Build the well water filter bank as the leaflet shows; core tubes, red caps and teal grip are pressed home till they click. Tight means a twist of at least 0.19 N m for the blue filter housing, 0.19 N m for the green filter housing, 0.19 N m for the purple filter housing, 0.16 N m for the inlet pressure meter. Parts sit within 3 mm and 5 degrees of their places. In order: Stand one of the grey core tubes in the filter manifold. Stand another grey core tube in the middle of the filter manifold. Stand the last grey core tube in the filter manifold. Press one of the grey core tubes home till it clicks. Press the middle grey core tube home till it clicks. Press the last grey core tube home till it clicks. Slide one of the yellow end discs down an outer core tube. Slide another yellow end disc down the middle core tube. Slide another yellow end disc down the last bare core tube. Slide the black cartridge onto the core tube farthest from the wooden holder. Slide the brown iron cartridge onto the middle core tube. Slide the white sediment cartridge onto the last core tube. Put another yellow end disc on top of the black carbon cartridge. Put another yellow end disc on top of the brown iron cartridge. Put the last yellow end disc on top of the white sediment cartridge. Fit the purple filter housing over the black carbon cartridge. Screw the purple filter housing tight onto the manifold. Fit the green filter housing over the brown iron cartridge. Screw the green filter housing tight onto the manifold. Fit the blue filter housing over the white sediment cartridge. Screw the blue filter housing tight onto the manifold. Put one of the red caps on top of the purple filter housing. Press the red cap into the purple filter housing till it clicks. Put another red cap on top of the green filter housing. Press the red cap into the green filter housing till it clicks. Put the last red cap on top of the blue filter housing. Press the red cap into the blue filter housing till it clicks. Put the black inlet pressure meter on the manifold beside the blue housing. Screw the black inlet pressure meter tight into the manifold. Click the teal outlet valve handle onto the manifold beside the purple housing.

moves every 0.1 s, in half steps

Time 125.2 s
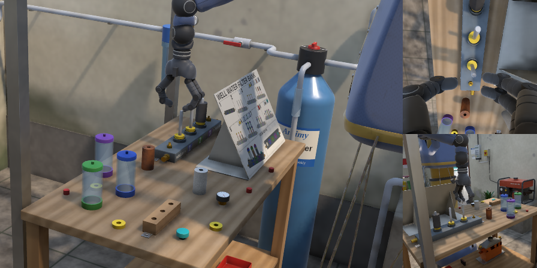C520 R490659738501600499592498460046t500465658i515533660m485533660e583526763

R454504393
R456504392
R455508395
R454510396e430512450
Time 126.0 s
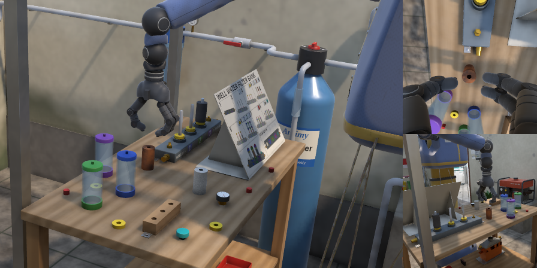C520 R470670696501600500592499460046t500465658i515533660m485533660e554534744

R492546480e484532482
R500528494e492524491
R504514499
R501506499
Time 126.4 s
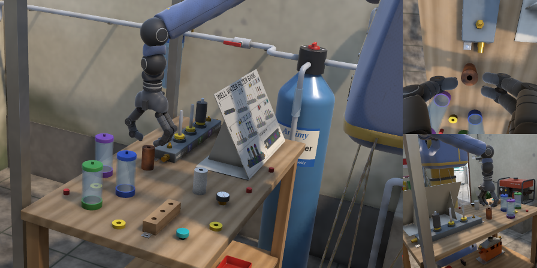C520 R469676695500600500592500460046t500465658i515533660m485533660e552539742

R500500497
hold
hold
hold
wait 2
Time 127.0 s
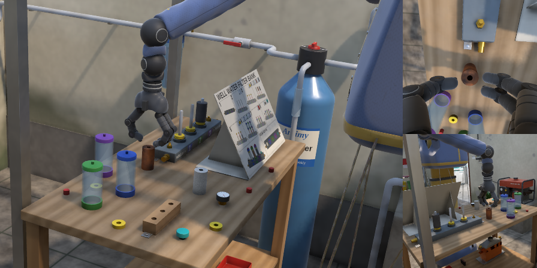C520 R469676695500600500592500460046t500465658i515533660m485533660e552539742

R501516499t500499501i500499500m500499500
R501536499t500502500i500497499m500497499
R501546499t500500501i500499500m500499500
R500542497t500503499i500497499m500497499
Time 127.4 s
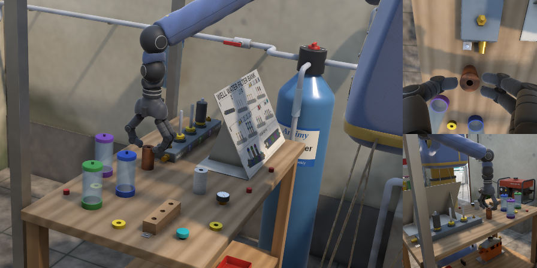C520 R469683695500600500592500460043t500466659i515532660m485532660e551544740

R502526496t500505500i500497500m500497500
R500508497t500506500i500495500m500495500
Rt500505500m500495500
Rt500504500i500496500m500495500
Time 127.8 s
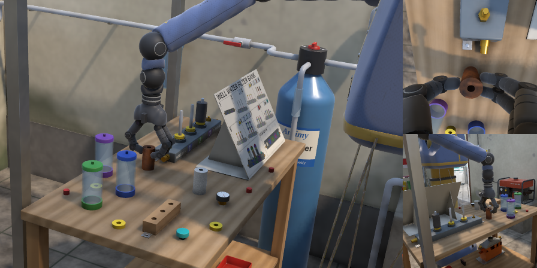C520 R469687695500600500592500460035t500470659i515528660m485528660e551546740

Rt500498500i500499500m500495500
Rt500499499m500499500
Rt500502498i500497499m500498499
Rt500507497i500495498m500497498
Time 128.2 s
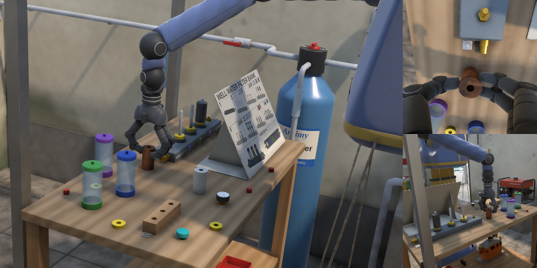C520 R469687695500600500592500460034t500470658i515527660m485525660e551546740

Rt500504499i500497499m500498499
Rt500504499i500497499m500498499
Ri500496499m500497499
R503484497t500506498i500494498m500495498
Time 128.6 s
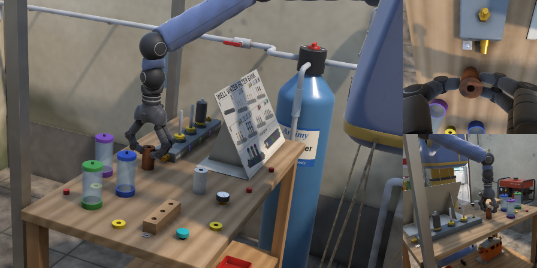C520 R469687695500600500592500460032t500472658i515526660m485525660e551546740

R501468499
R504446504m500495498
R508430512t500507497
R517418531t500508497i500493498m500494498e527452530
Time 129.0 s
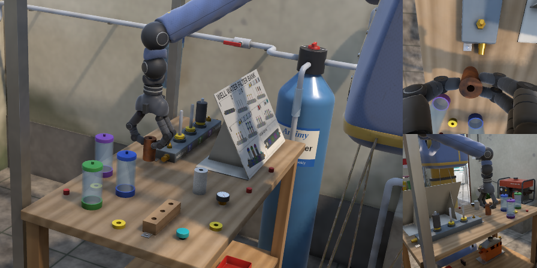C520 R470677696500600500592500460031t500472658i515526660m485525660e554541743

R526412549m500493498e536442537
R534418564t500508497
R538428574
R541436581m500493497
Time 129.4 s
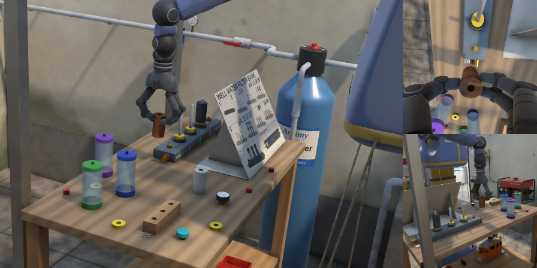C520 R477661709499600500592501460030t500472658i515526660m485525660e565529752

R541442584
R543446586
R543448586e562466536
R544448587e562468533
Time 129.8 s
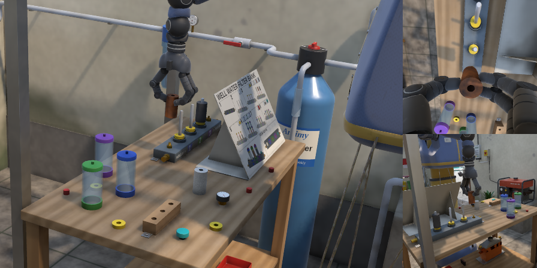C520 R486650728499600500592500460030t500472658i515526660m485525660e580521762

R544448587
R545450589
R545456589
R547470590
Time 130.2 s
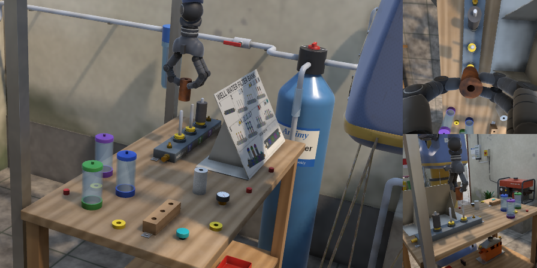C520 R496640747500600499592500460030t500472658i515526660m485525660e595517768

R544486587e549492518
R530518559
R513542526
R504542504
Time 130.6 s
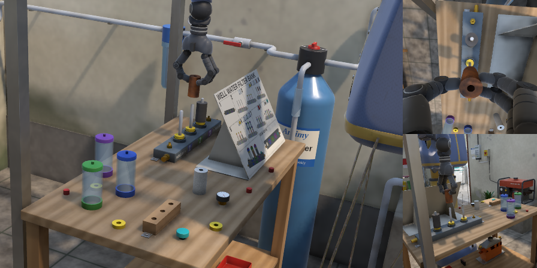C520 R502643760500600499592500460030t500472658i515526660m485525660e602517771

R500526497
R502512496
R503504497
hold
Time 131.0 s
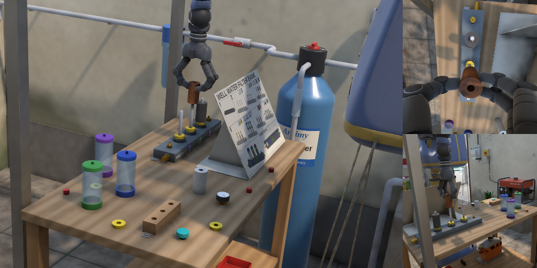C520 R502648761500600500592500460030t500472658i515526660m485525660e602520771

hold
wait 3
R502496496
hold
hold
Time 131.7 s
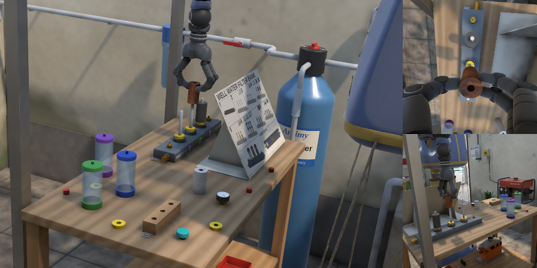C520 R502648760500600500592500460030t500472658i515526660m485525660e602520771

hold
R500498497
R500498497500500497500
R499500496499500496500
R499502496
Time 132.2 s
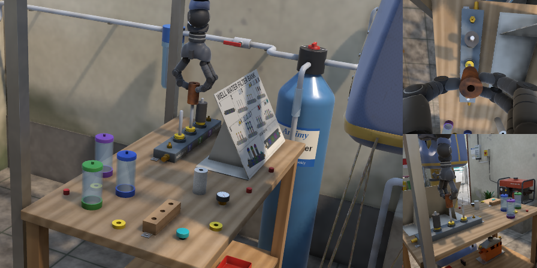C520 R502649760502600499591498460030t500472658i515526660m485525660e600520770

R500504497
R503506497t500507498i500492497
R503506497
R503506497
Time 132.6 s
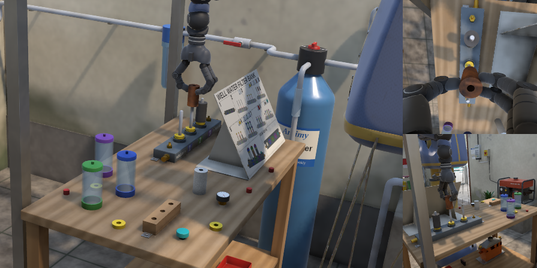C520 R502651760502600499591498460030t500472658i515525660m485524660e600521770

R500504497
hold
hold
hold
R502512496
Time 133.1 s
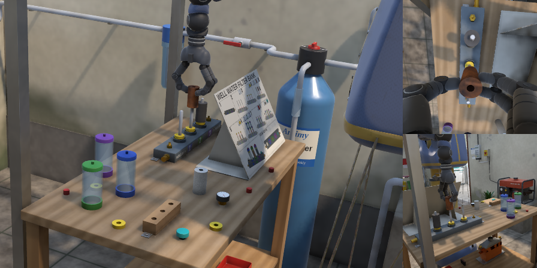C520 R502652760502600499591498460030t500472659i515525660m485524660e599522770

R502530496
R501546499
R501552499
R501554499
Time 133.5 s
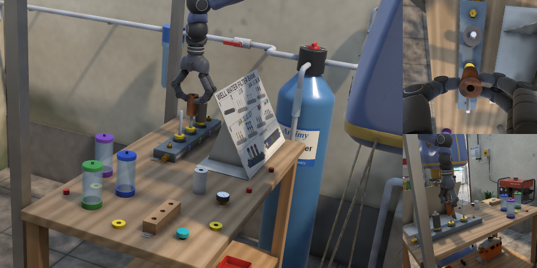C520 R502659760502600499592498460030t500472659i515525660m485524660e597527769

R502552496e480528493
R502542496
R502532496t500506498i500494497m500495497
R503518497t500502499i500498499m500498499
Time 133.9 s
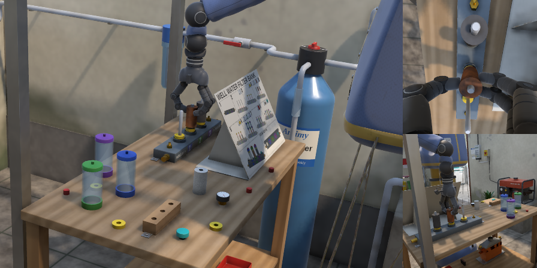C520 R502671760502600499591497460030t500472659i515525660m485524660e595531768

R500506497t500499500i500501500m500501500
Rt500498500i500502500m500502500
R502498496t500497500i500503500m500504500
Rt500496500i500504500m500505500
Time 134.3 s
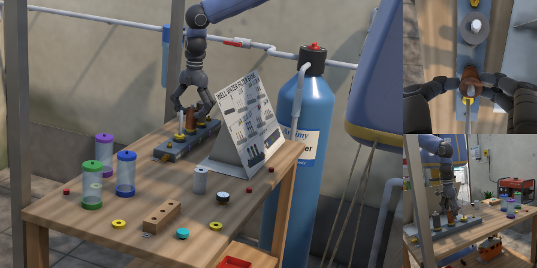C520 R502672760502600499592498460035t500470659i515527660m485526660e594532768

Rt500494500i500507500m500508500
Rt500496500i500505500m500506500
hold
R501492499m500501500
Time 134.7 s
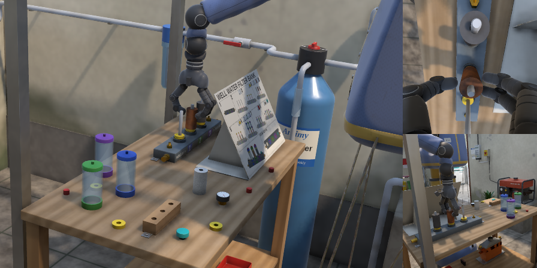C520 R502673760502600499592498460046t500465659i515533660m485533660e594532768

R501476499
R502460496
R502448496
R500446494
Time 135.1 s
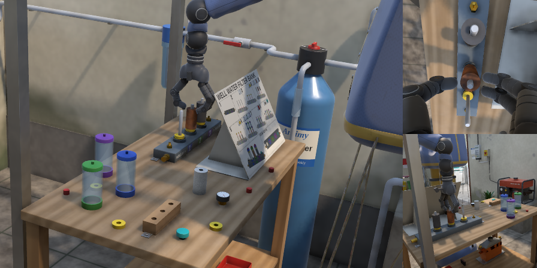C520 R502666760502600499592498460046t500465659i515533660m485534660e596529769

R495450477
R488460454
R478476425
R472494404
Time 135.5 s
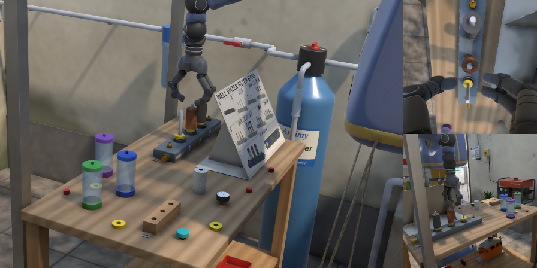C520 R499658752501600499592498460046t500465659i515533660m485534660e594526768

R470504395e442504475
R471508394e440506473
R474510394e443512473
R481514393e446518473
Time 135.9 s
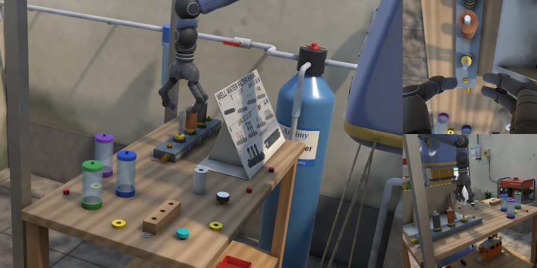C520 R492660730502600500591498460046t500465659i515533660m485534660e582527763

R487512393500498503500
R494510392
R507514391
R515516392
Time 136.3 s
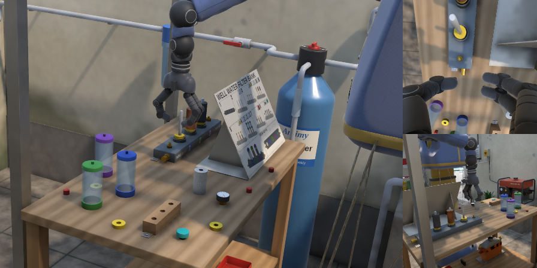C520 R491664707501600500592499460046t500465659i515533660m485534660e573531758

R525514394e464516476
R533514397
R541514403
R547514409
